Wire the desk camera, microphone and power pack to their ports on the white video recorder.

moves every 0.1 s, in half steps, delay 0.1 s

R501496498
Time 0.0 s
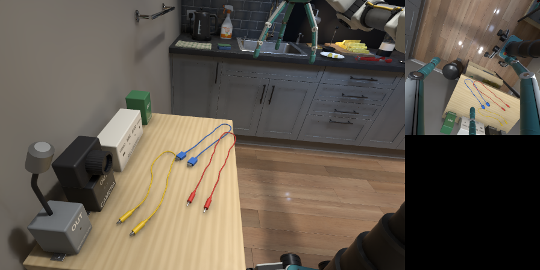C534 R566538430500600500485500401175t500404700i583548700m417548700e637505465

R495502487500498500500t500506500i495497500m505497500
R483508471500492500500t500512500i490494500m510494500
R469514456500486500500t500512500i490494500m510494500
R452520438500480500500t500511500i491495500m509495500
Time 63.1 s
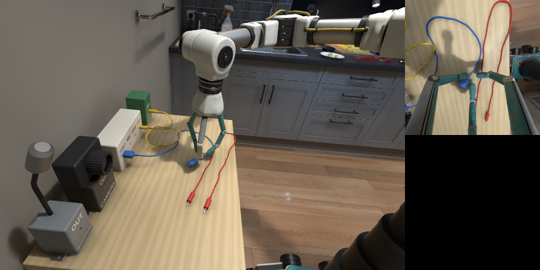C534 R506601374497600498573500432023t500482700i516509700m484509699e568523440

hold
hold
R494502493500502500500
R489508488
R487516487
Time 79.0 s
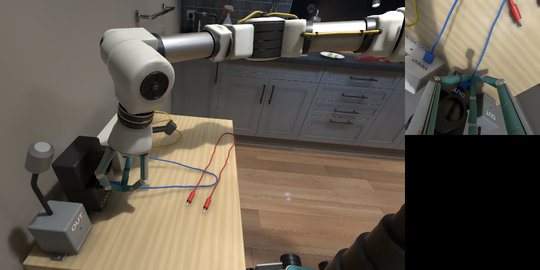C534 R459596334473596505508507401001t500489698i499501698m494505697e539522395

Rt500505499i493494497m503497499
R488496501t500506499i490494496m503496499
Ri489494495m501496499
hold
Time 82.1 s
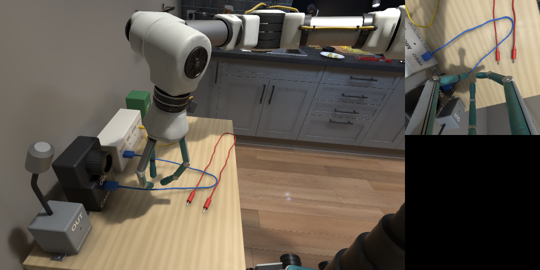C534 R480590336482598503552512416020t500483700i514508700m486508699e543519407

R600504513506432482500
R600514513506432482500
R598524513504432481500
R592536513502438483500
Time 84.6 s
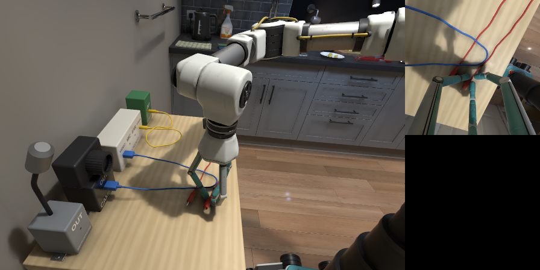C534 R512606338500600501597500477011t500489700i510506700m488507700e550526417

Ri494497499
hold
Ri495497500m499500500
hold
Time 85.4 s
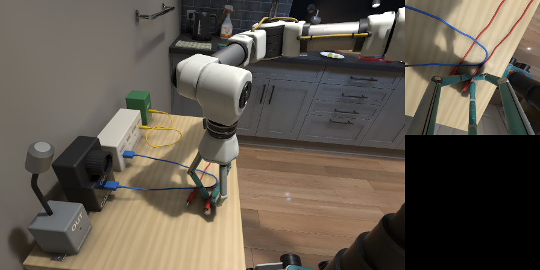C534 R512606338500600501597500477009t500488700i506503700m488507699e550526417

R499498496i495497500
R499492496i494497499
R499486496t500503499i495497498m503498499
R501478498t500510497i489493494m511493496
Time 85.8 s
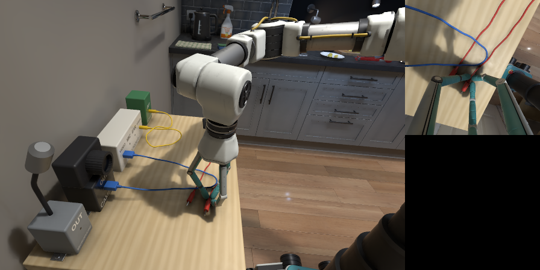C534 R512606338500600501597500477007t500488700i502502700m488507699e550526417

R504478499t500516494i482489490m518489492
R504482499t500517493i480487489m518490492
R501488498
Rt500511496i486490493m509495497
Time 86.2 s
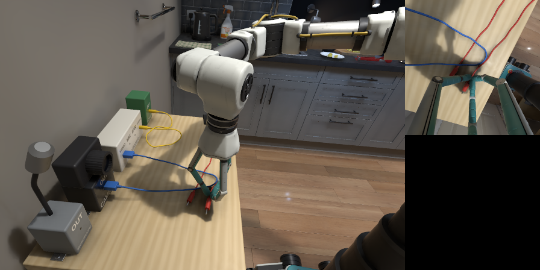C534 R512603338500600501597500477000t500491699i501502699m495503697e550525417

R501496498t500507498i491493496m503498500
hold
Rm504498499
Rt500499501i500498500m499502502
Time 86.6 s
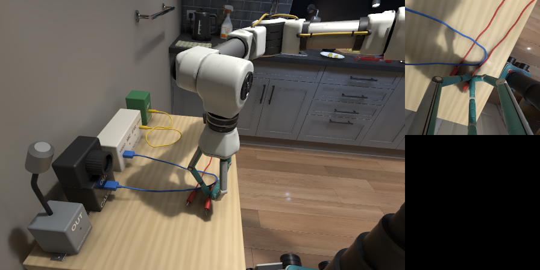C534 R512602338500600501597500477001t500490699i502502700m493503698e549524417

Rm501500502
Rt500499500m502499501
Rm505498499
Rm506497499
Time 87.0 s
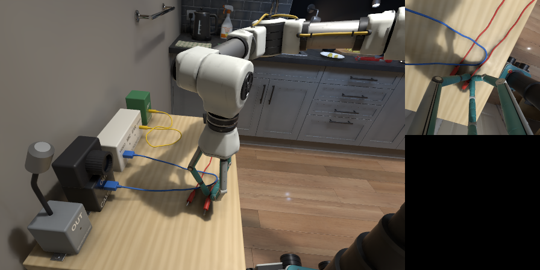C534 R512602338500600501597500477003t500488700i502502700m492504700e549525418

Ri499499499
Rm506498500
Rm506497499
Rm507497499
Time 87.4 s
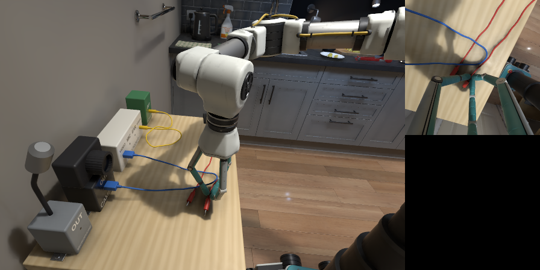C534 R512602338500600501597500477002t500488700i504501700m495502701e550525418

Rt500505499i492497497m508496497
Rt500511496i484492493m515492493
R501492498t500511496
R501480498t500506498i487495495m511495495
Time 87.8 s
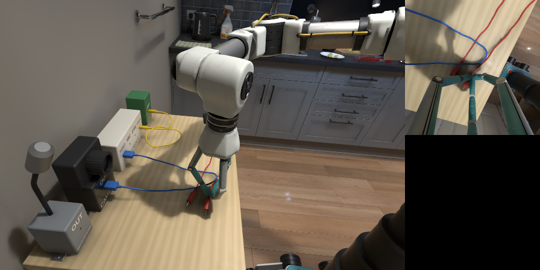C534 R512602338500600501597500477000t500491699i504501700m497501700e550525418

R497462503500506502500t500507497i486494494m512494494
R486446512501516504500t500508497i484493493m514493493
R473442525499530506500t500509497i483492493m515492493
R463450536498542511500t500510497i482491492m516492493
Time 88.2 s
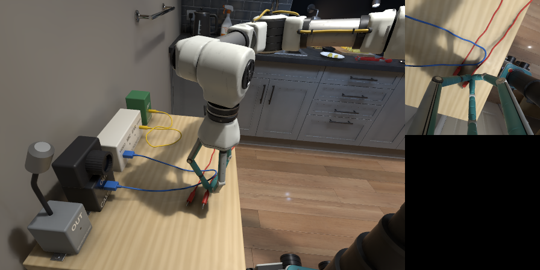C534 R510596339499600501596501472000t500491699i505501700m497501700e550522418

R457464543498548511500t500511496i480490491m518491492
R451474545499552513500t500512495i479490490m519490491
R449482545497554513500t500513495
R449488545497554515500
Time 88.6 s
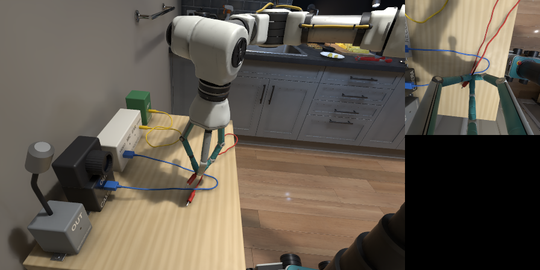C534 R503590347493600501584507446000t500492698i504501700m497501700e552519422

R452492547496552515500i478489490
R452494547493552514500m520490490
R452496547493552514500
R452498547491554514500
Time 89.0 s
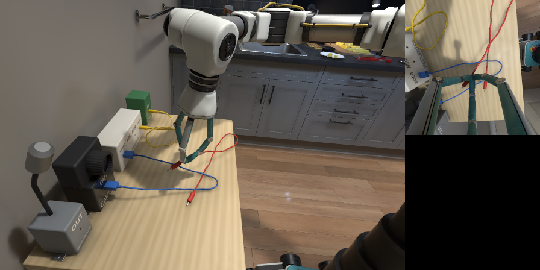C534 R493589355485599501563510423000t500492698i505501700m497501700e554518426

R452500547491552514500i478489489
R451500545489552515500
R452504547489552515500e517504521
R452506547489552515500
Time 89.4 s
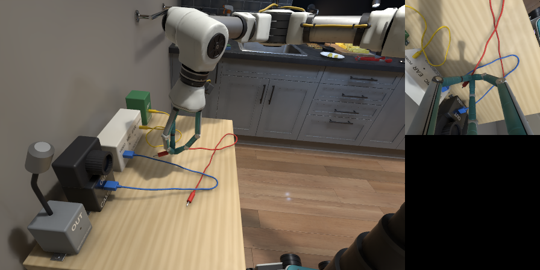C534 R484589363478597501536509407000t500492698i505501700m497501700e557520430

R450512547487552515500
R449514545485550514500
R448520541486544512500
R451522528490532509500
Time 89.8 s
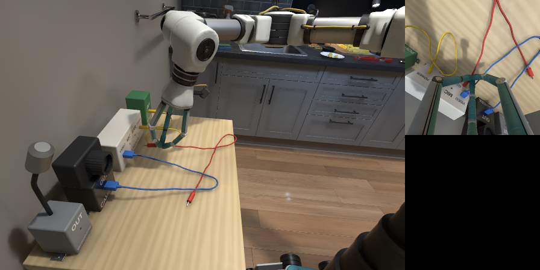C534 R475592371470596502506503400000t500492698i505501700m497501700e560521432

R457520517496518507500
R468516506499508504500
R480510501
R489506498
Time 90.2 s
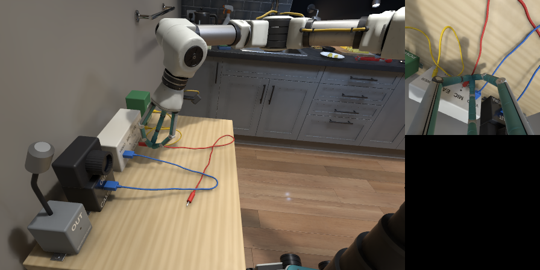C534 R468595375468595502494500400000t500492698i505501700m497501700e559524431

R494502499
R498500499500500500500t500508497i481491491m516493492
Rt500510497i479491491m518492492
Rt500511496i478490490m519490491
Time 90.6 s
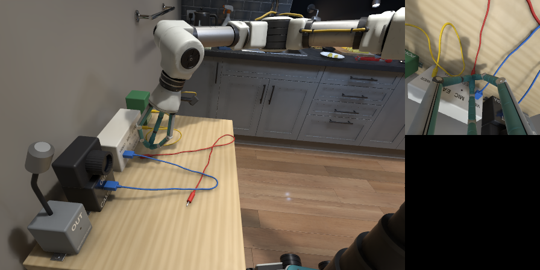C534 R466596375467595502494500400000t500493698i505500700m497500700e559524430

Rt500512496i478490489m521489490
Rt500513495i477489488m522489489
hold
Rt500506498i486494494m513494494
R504496499t500501500i492497497m507497497
R513496501501494494500t500499501i496499498m503499498
R522496505503488487500t500496501i504503499m496503499
R533494509505482478500t500494501i508506499m491506500
R540494513506478472500m492505500
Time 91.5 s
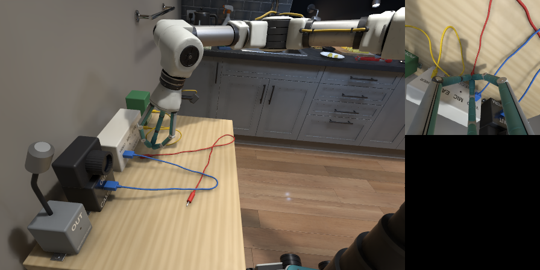C534 R469596375472596502498501400003t500490699i507502699m494502699e559524430

R546494513503474468500
R546496513503472468500m499501500
R545502514501472469500
R540510513502476473500
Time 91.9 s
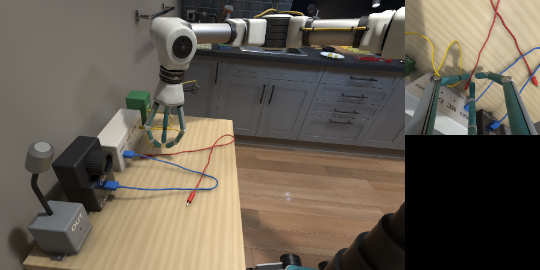C534 R477596378488599500513502401016t500486699i513507699m487507699e558523430

R531522507501484479500i499500500m501500500
R519530504501490487500
R510534500
R504534501
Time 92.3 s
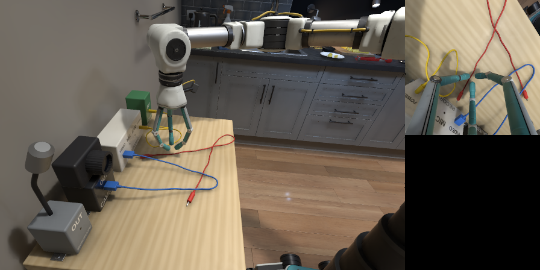C534 R482600380500600500523500403015t500486699i512507699m488507699e557524429

R502532500
R501528498
R501518498
R501508498
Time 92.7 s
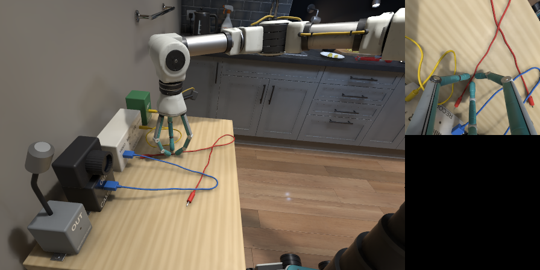C534 R483606380500600500524500403015t500486699i512506699m488507699e557526428

hold
Rt500503500i498499500m502499500
Rt500505500i496498500m504498500
Rt500505500
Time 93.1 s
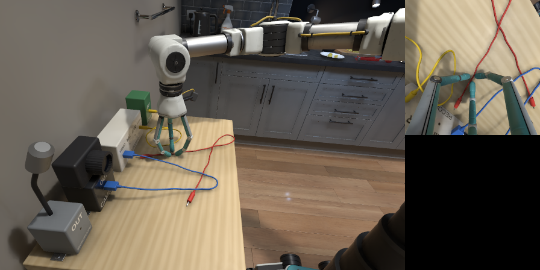C534 R482606380500600500524500403013t500487699i511506699m489506699e557527428

Rt500505500i496498500m504498500
Rt500505500i496498500m504498500
Rt500505500i496498500m504498500
R501502498t500505500i496498500m504497500
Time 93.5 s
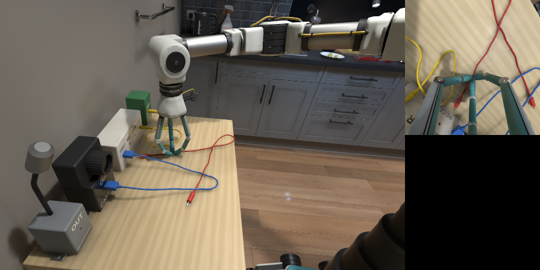C534 R482606380500600500524500403003t500493700i507504700m493504700e557527428

Rt500506500i495497500m505497500
Rt500507499
Rt500508499i494496499m506496499
Ri493495499m507495499
Rt500508497i492495497m508495497
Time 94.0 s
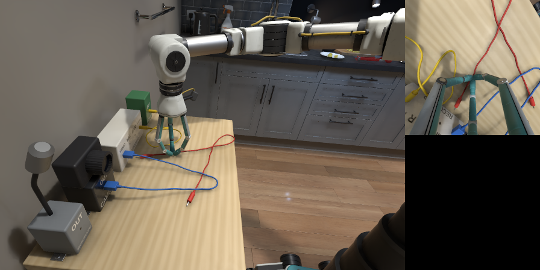C534 R482606380500600500523500403000t500495701i506504701m494504701e557527428

Rt500515494i483490492m517490492
Rt500522490i476486487m524486487
Rt500522490i475485487m524485487
hold
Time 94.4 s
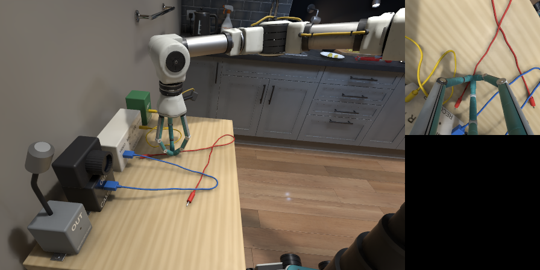C534 R482606380500600500523500403000t500496701i504503701m497504700e557527428

hold
R518504498t500522491
R533504500
R548504503
R557504507
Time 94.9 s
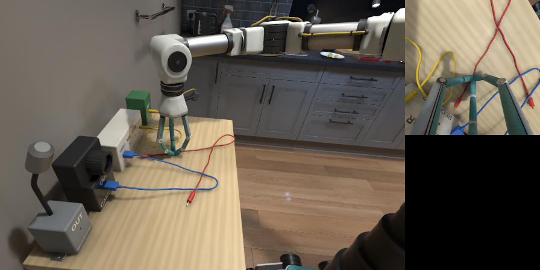C534 R484606380500600500524500403000t500496701i504503701m497504700e558527429

R559504506
R561504506
R561504506
R561504506
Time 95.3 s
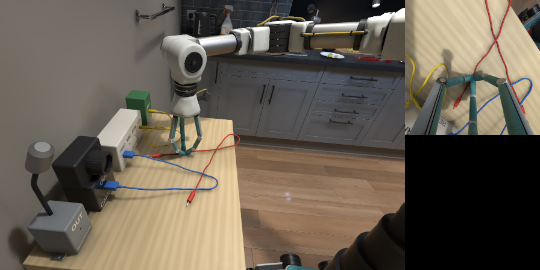C534 R493606381499600500524500403000t500496701i504503701m497504700e564527435

R557504505
R548504505
R535504502
R523504503
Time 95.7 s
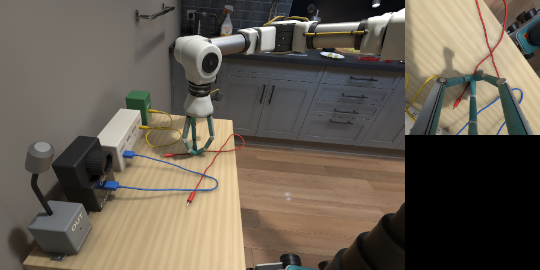C534 R501606382499600500524500403000t500496701i504503701m497504700e569527440

hold
hold
hold
hold
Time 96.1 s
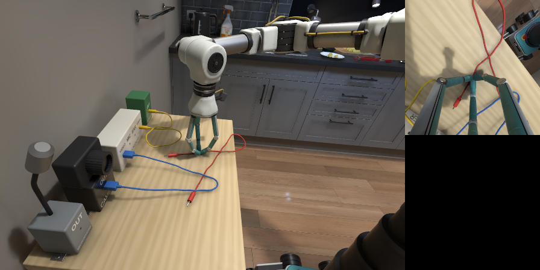C534 R504606382500600500524500403000t500496701i504503701m497504700e570527441

R506500499t500519492i479487489m520486489
R504498499t500507495i491494494m508493494
R504496499t500493498i505502498m494502498
R501492498t500488499i510505499m489505499
R501482498t500488501i510506501m490505501
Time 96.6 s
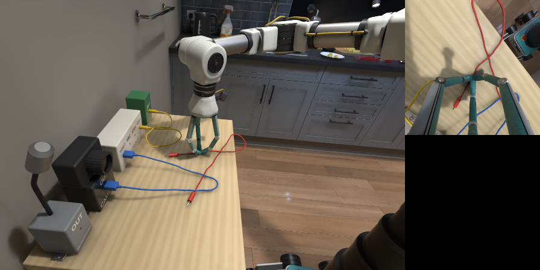C534 R504606382500600500524500403000t500494699i505503699m495503699e570527441

R499476496t500494501i506503501e499484502
R486470493500496500500t500499500
R470470489500490500500t500501500
R453480483500482500500
